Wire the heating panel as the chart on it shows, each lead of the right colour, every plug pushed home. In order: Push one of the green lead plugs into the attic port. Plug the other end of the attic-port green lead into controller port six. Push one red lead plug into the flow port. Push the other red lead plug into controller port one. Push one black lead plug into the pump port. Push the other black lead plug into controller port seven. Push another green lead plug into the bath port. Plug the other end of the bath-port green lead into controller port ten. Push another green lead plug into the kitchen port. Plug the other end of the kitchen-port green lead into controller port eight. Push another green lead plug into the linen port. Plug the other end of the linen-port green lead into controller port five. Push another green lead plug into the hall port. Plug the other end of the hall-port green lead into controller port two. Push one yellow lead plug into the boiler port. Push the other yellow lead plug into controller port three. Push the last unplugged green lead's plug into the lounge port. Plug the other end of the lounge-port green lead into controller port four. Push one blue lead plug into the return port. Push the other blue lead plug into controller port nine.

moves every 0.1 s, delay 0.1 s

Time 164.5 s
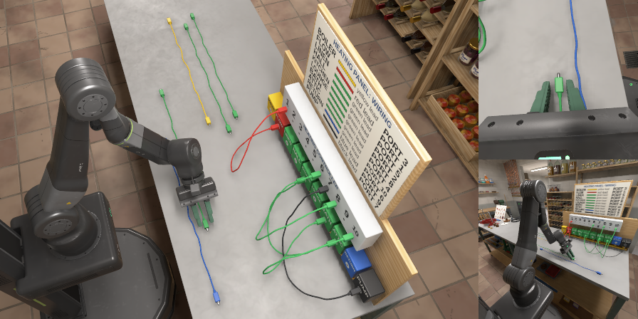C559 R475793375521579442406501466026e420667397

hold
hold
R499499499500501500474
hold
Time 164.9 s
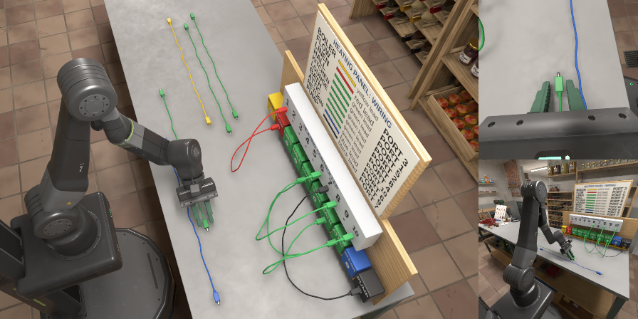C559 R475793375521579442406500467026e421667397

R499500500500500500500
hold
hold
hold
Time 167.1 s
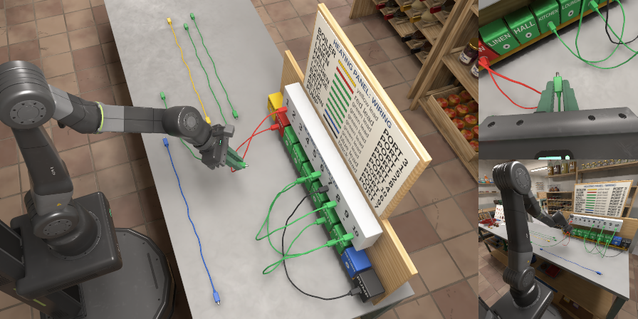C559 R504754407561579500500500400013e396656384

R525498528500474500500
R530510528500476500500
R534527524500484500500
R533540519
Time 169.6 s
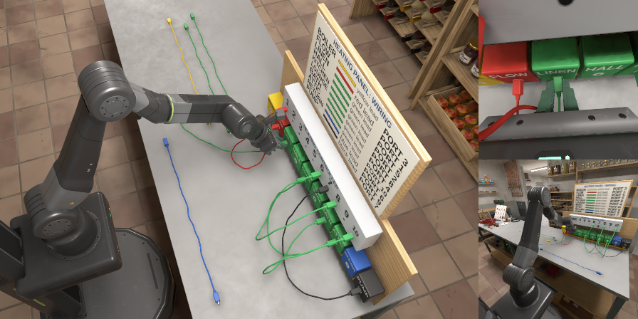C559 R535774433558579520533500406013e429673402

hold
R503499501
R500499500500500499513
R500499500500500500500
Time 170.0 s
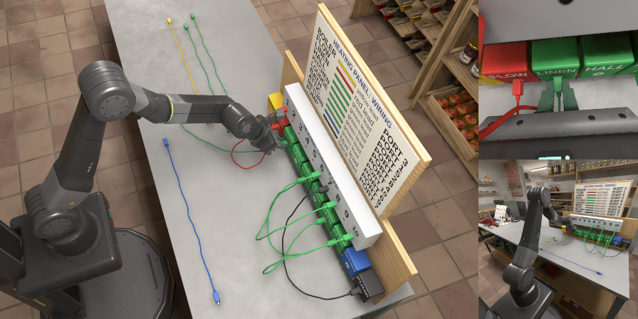C559 R535774433558579520533500405013e429673402

hold
R500499500
hold
hold
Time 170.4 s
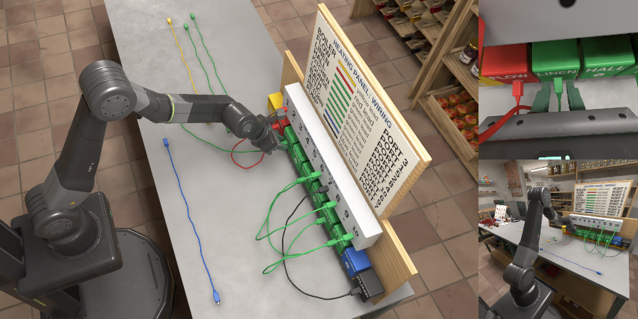C559 R535774433558579520533500406026e429673402

R498498499
R495493499
R491485497
R484475494
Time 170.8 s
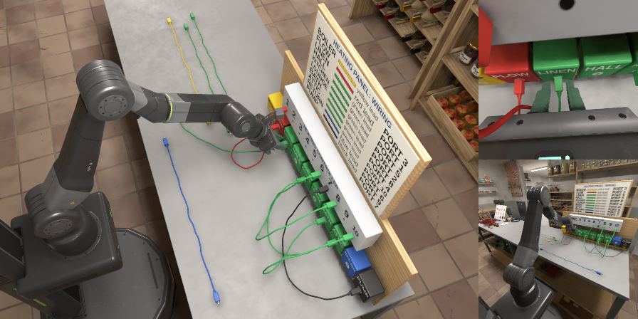C559 R532769433558579520533500406026e426671401

R478466492
R470459491500499500500
R464458492500498500500
R456464498500495501500
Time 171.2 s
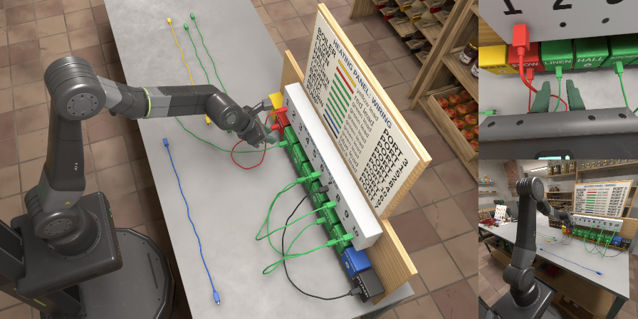C559 R521754429558578521534500406026e411662393

R449473506499491502500
R446485516499486502500
R445495525499483503500
R449503533498480503500
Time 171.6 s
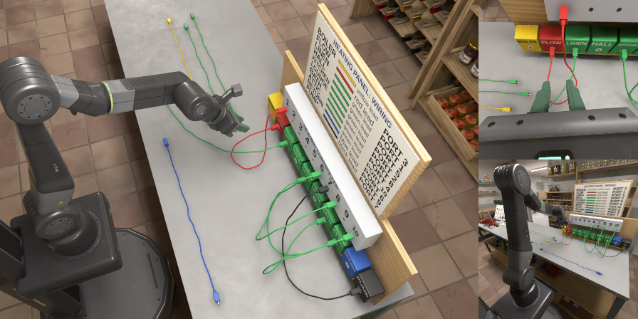C559 R498747435551580530551500414026e393655386

R453508540498477503500
R455511544497476504500
R457512545497476503500
R457513545497475503500
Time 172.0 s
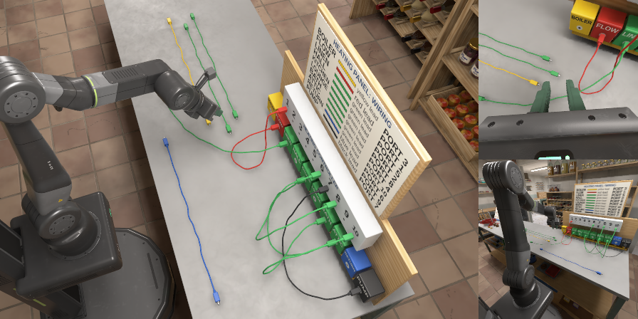C559 R477752456533584543580499440026e389655388

R457513544497475503500
R457512544497475502500
R456512544497476502500
R456512544497476502500
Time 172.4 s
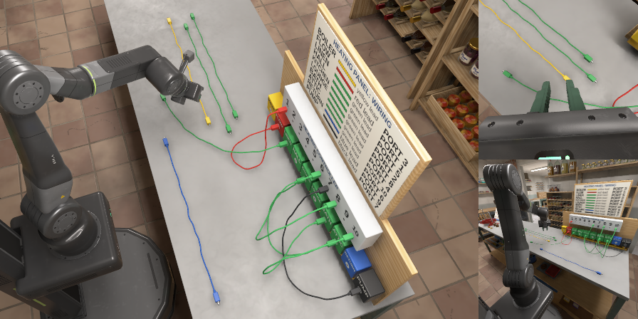C559 R460756472517587547595499468026e390656394

R457512543497475502500
R457513542497475501500
R457513542497476500500
R459517541496476500500
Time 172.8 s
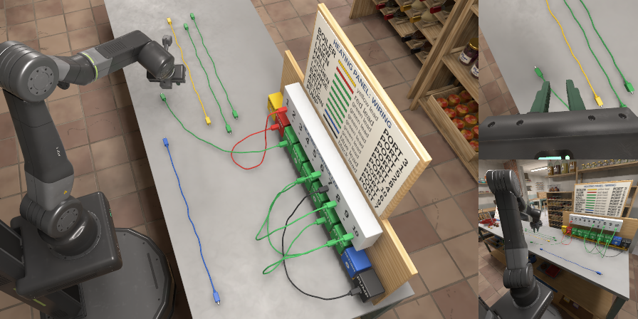C559 R440762493498590544600499508026e391659405

R463522537497477500500
R474530525498482500500
R485534512499488500500
R494530504499493500500
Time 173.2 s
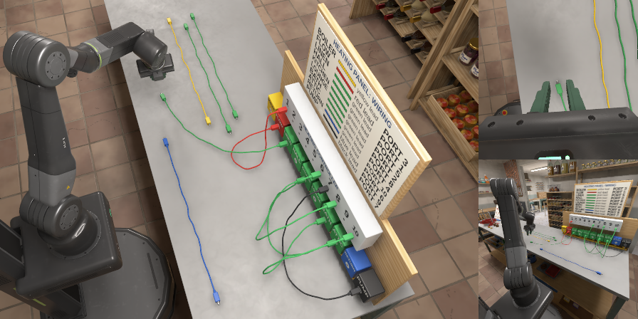C559 R430774502488591539595499530026e393665418

R498522500500497500500
R499511499
R500503499500499500500
hold
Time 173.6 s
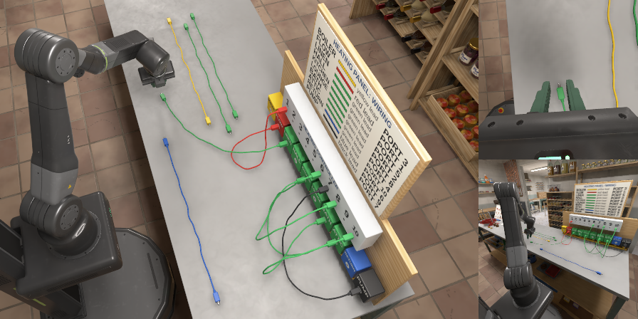C559 R430780503487591539594499533026e395667422

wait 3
R499499498
hold
R500499498
hold
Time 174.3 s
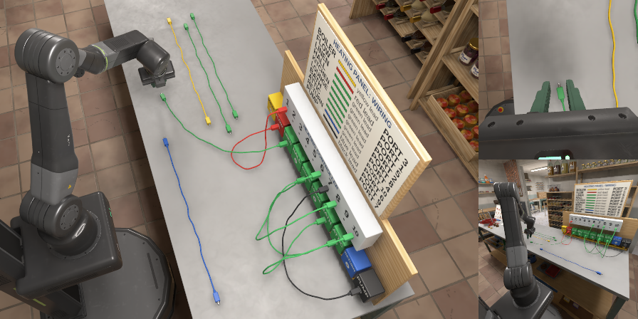C559 R430780502487591538594500534026e395667422

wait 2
R501505495500498500500
R503512490500495500500
R504518489500493501500
R504520490500493500500
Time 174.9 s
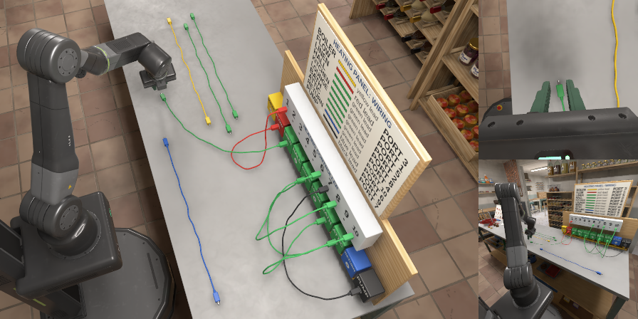C559 R431784500485591538592500538026e397668423

R503519492500495500500
R501515495
R500511498
R499507498
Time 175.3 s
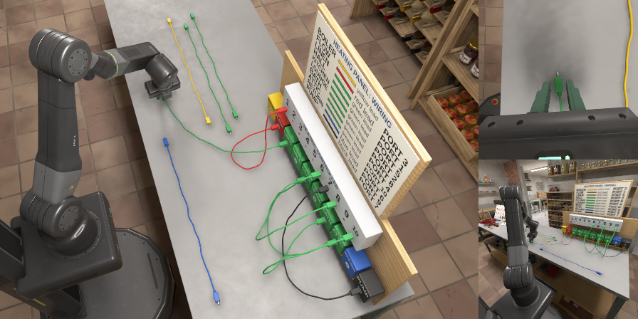C559 R432792498482591537590500544026e400671427

R500503498
R500500499
hold
R499499499500500500474
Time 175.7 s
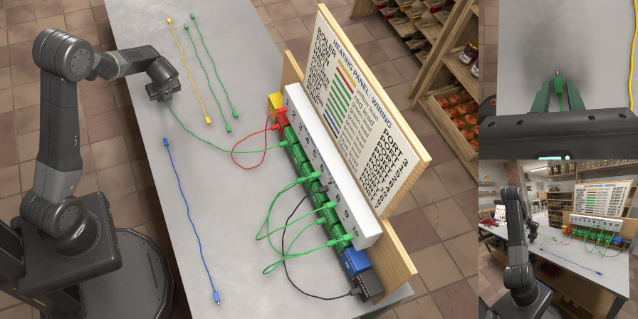C559 R432793498482591536590500543026e401672427

hold
hold
hold
hold
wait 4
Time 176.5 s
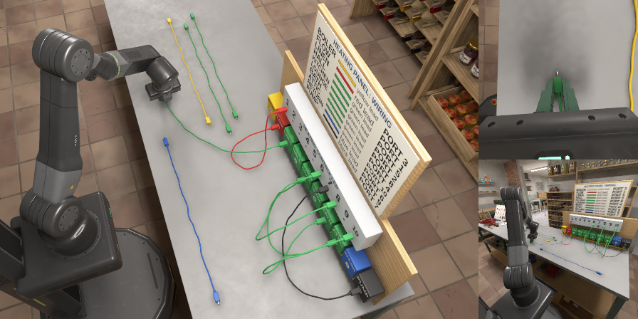C559 R432793498482591536590500543013e401672427

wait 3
R496487497501501500500
R493474493501504499500
R496463482500509499500
R504461470499514500500
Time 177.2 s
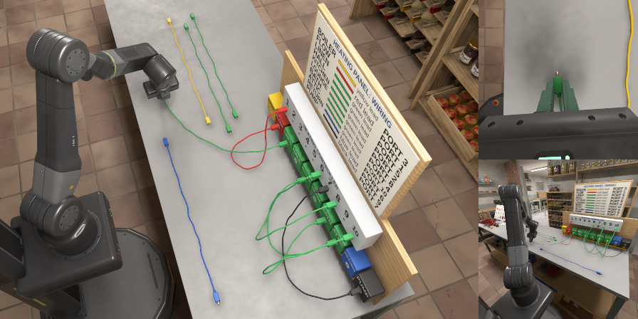C559 R430786496485591538592499539013e396666419

R517469458500517501500
R526480451500518500500
R531485448500518500500
R532486448499518500500
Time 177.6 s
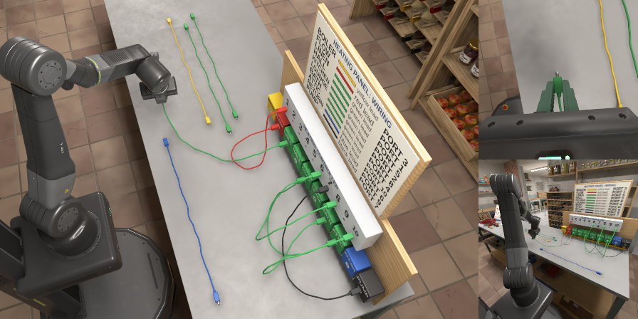C559 R438774477494591541599500515013e392658402

R532486447499519500500
R532486447499519500500
R532486447500519500500
R532486447500518500500
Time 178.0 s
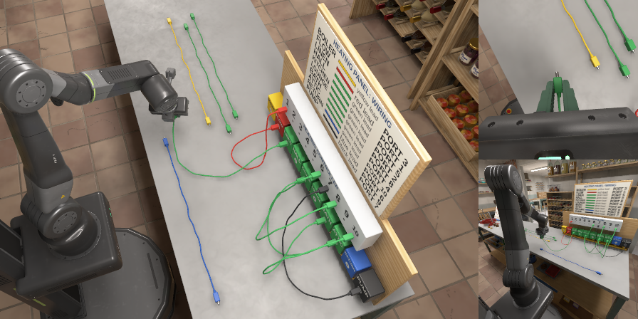C559 R452768454505591541599501487013e389655389

R532485447499518499500
R532486446499519499500
R532486446499519500500
R532486447499519500500
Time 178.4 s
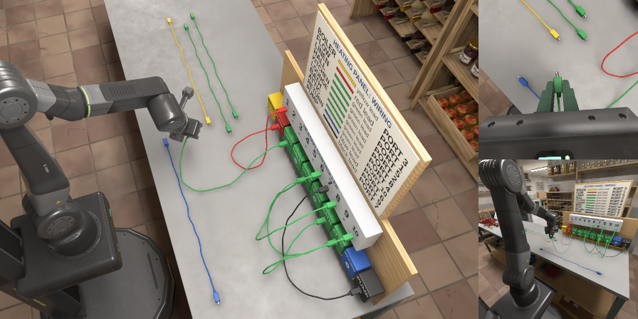C559 R466762431516591538592500460013e386653381

R533485448499519500500
R535485449499519500500
R542482456500519500500
R547479465500520500500
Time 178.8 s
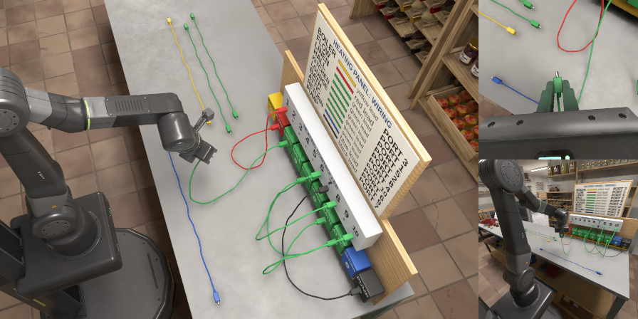C559 R481755409526591532577501436013e388654378

R552476473499520500500
R554475478499519499500
R555475479499519499500
R554476480500518499500
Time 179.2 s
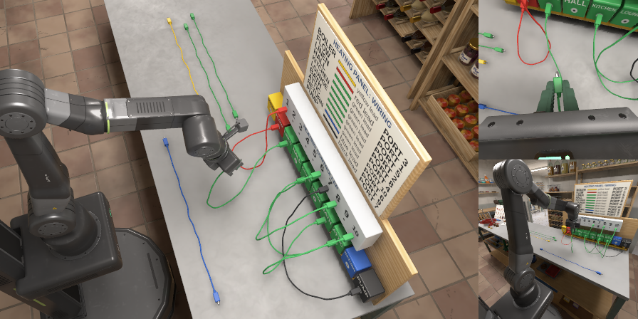C559 R503745398533592522555501416013e400656379

R556481485500516499500
R556488490500514500500
R550498500500509500500
R541506507
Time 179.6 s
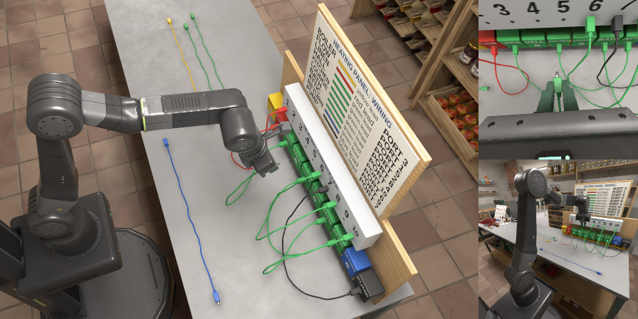C559 R528738392537592514534501406013e418663382

R530508509
R520507508500500499500
R510503505
hold
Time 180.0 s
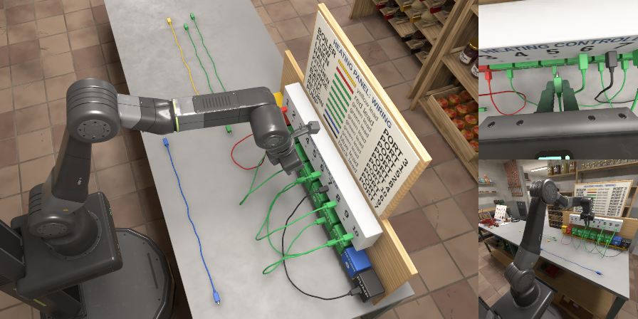C559 R540742395538592514533500406013e428668384

hold
hold
hold
hold
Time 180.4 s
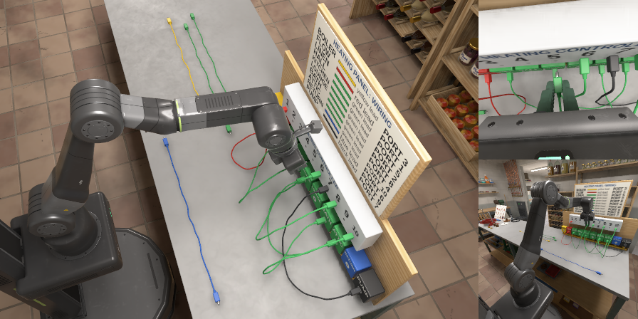C559 R541742395538592514533500406013e428668384

hold
R498499501
hold
hold
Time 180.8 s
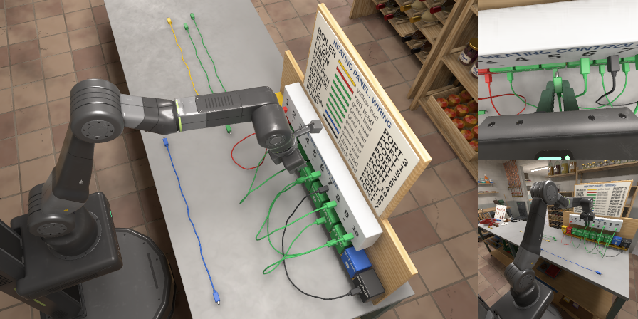C559 R540742396538592514533500406013e427668384

hold
hold
R504499502
R508499503
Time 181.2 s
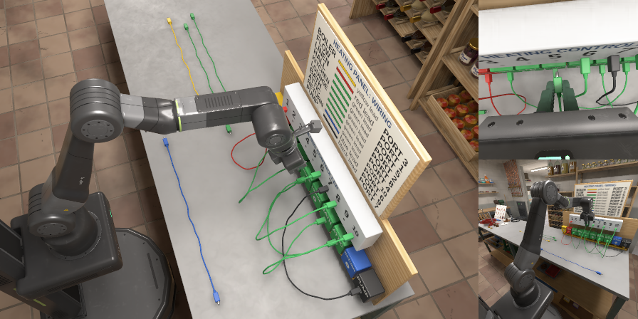C559 R541741396538592514533500406013e428669384

R509500503
R507500503
R506498503
R505499502
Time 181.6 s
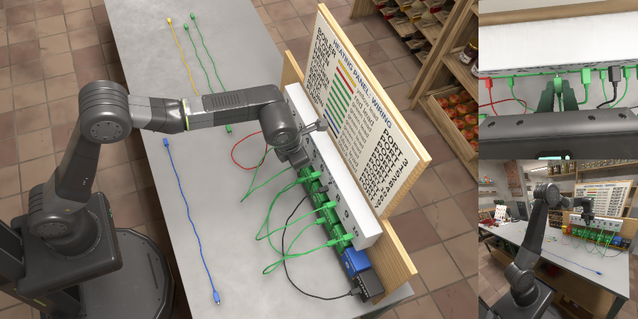C559 R545741397538592513533500406013e431671385

R506500503500500499500
R507500503500500498500
R508500503501500498500
R509500504501500497500
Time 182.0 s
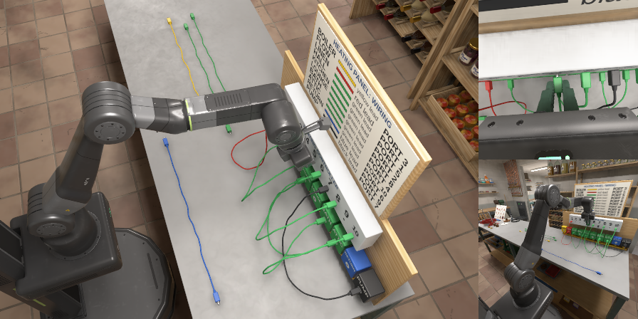C559 R546741398538592513533500406013e433672386

hold
hold
R502500501501500499500
R499500500500500500513
hold
